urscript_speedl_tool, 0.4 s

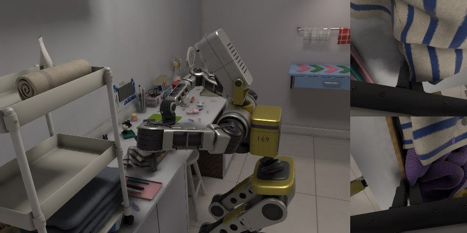R -63 704 1363, -1 100 0, -93 -1 37, 6. L -136 719 1173, 0 100 0, 80 0 60, 2. Base. Camera 1492, -2 37 93, 100 6 0

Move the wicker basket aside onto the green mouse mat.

speedl(in_tool([0.000, 0.001, -0.009, 0.00, 0.00, 0.00]), a=5) # right
rq_move(255) # right
speedl(in_tool([0.000, 0.000, 0.000, 0.00, 0.00, 0.00]), a=5) # left
rq_move(255) # left
set_base([0.000, 0.000, 0.000])
